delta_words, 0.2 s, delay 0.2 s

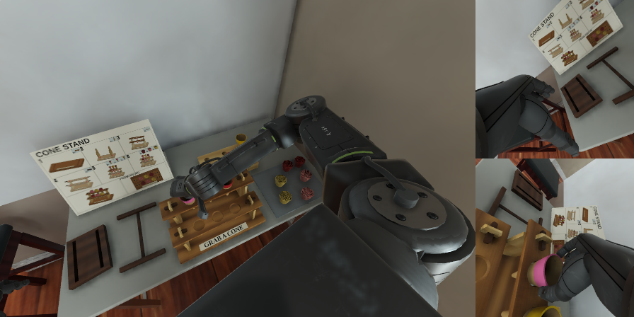R -170 557 285, 2 95 32, -100 0 7, 31, tips 11 9 104, 13 67 105, 5 37 58, -9 34 51, -18 34 47. L -470 513 -6, 0 100 0, 57 0 -82, 81, tips 13 10 103, 18 -89 104, 3 -89 105, -11 -90 102, -24 -88 86. Base. Head -34 52. Camera 775, 0 78 62, 100 0 0

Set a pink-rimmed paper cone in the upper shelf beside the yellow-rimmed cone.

R down 3 tipnear 1 open 2t500499500i500501500m500500500r500500500l500500500 L right 0 B500500500 E501500
